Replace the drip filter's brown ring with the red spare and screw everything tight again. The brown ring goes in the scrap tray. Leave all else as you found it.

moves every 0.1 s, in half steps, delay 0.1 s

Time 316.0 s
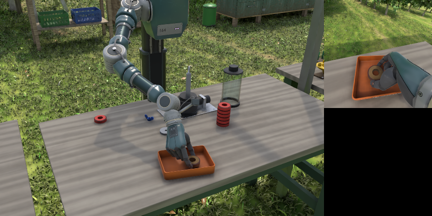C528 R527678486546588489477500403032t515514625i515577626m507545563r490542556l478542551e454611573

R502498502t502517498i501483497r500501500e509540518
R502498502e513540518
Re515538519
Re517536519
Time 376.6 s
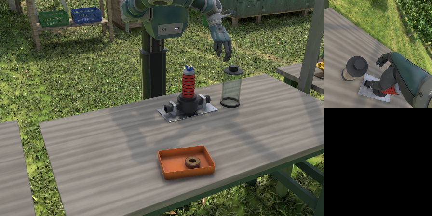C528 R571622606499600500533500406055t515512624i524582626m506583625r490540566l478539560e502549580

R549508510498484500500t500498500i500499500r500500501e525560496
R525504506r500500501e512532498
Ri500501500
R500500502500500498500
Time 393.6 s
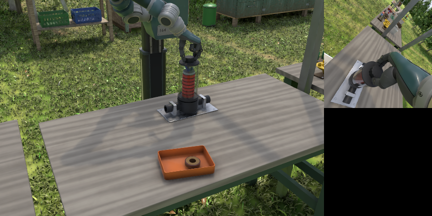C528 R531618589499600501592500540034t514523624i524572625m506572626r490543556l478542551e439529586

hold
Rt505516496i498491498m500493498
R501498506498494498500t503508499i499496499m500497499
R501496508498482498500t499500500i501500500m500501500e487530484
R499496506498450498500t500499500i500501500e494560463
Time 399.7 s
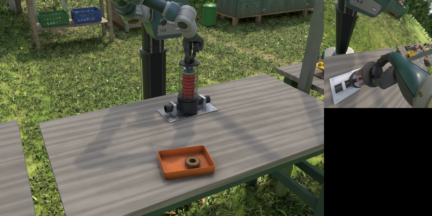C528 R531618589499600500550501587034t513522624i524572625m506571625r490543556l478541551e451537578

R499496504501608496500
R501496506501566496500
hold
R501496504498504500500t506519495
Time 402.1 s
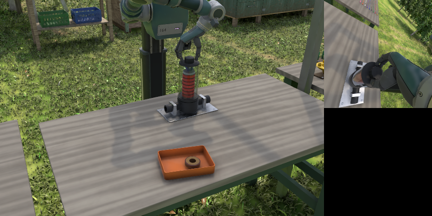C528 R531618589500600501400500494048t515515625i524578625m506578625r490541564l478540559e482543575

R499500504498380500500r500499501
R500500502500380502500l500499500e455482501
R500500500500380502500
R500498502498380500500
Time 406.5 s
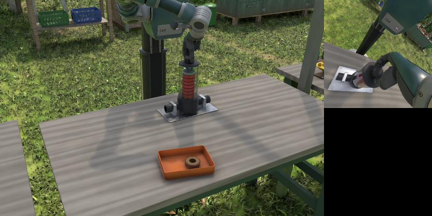C528 R531619589499600501486499599032t507522623i525569625m506571625r490543556l478542551e465541575

R501496504498520498500
R501496504498520498500
R502498502500520498500t519531490i496488496
R502498502500496500500
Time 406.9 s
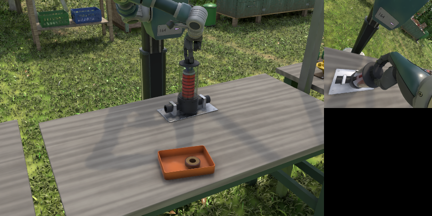C528 R531619589499600501499499600032t506523623i526568625m506571625r490543556l478542551e461540575

Rt522531490
hold
R497500504
Rt520531489i497485496
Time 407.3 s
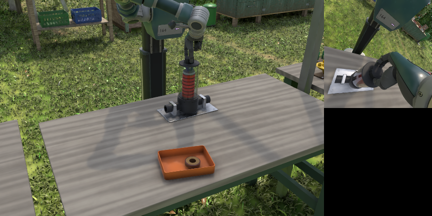C528 R531618589499600501495499600032t509523624i524570625m506570625r490543556l478542551e462540575

R500498502500500500500
hold
hold
hold
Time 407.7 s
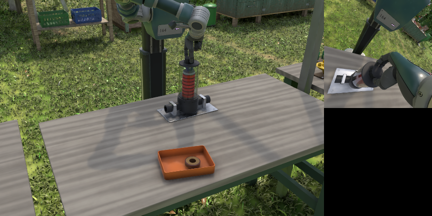C528 R531618589499600501493499600033t510523624i525570625m506570625r490543556l478542551e463541575

R497500504498504500500t512523494i497489497m499491497
R495500503498506500500t505507499i499497499m500497499
Rt500499500i500501500m500501500
Rt502499500i500502500m500501500
Rt502499500i500502500m500502500
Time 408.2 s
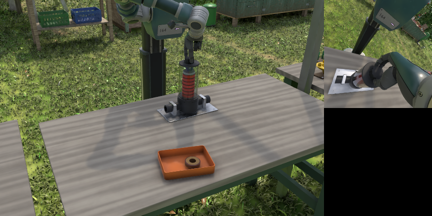C528 R531618589498600501496499600036t508520624i525571625m506572625r490543556l478542551e462540575

R498496502498500498500t502499500i500503500m500502500
R499472504t503494500i500506500m500506500r500499502l500499501
R499448506t505488500i500511500m501513500r500498504l500499504
R492438513498500498500m501511500r501497505l501498506
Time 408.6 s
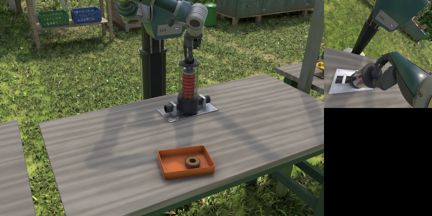C528 R530615589499600500496500600044t510517624i525576625m506576625r490542557l478541551e460539575

R482444521t503494500i499506500m500506500r500499506
R465450537t502499501l500500502
R453456549r500500504l500500502
R445456560r500500502l501499502e438474532
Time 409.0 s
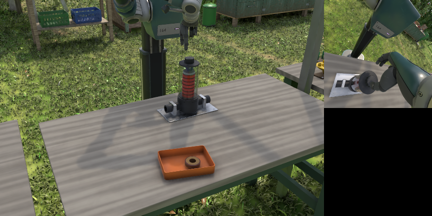C528 R525603594501600499496501600061t514508624i524584625m506585625r490541563l478540556e454534579

R443456561r500500502l501499503e436476534
R453462553r500500502e445484527
R467474537e460494520
R485488520e480498511
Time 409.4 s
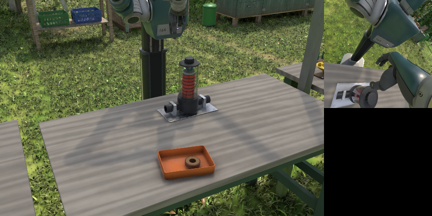C528 R514595605501600499496501600060t515509625i524584625m506585625r490540566l479539559e441529586

hold
hold
R502500502
hold
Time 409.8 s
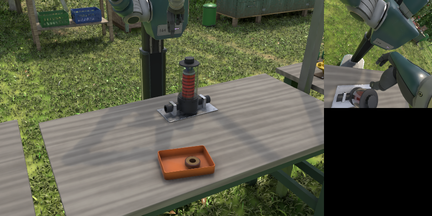C528 R513594606500600500496500600060t515509625i524584625m506585625r490540566l479539560e439529587

hold
R502498502
R504498503
hold
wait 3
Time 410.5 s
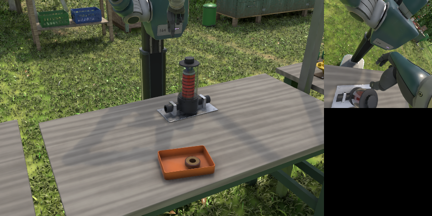C528 R513594606500600500496500600060t515509625i524584625m506585625r490540566l479539560e439529587

hold
hold
hold
hold
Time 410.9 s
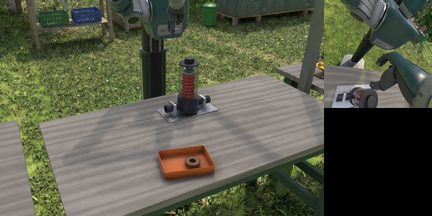C528 R513594606500600500496500600060t515509625i524584625m506585625r490540566l479539560e439529587

hold
hold
hold
hold
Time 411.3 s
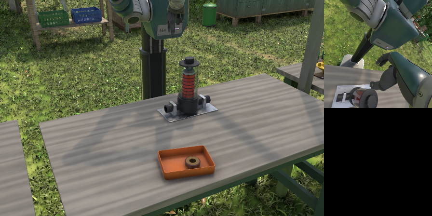C528 R513594606500600500496500600060t515509625i524584625m506585625r490540566l479539560e439529587

done
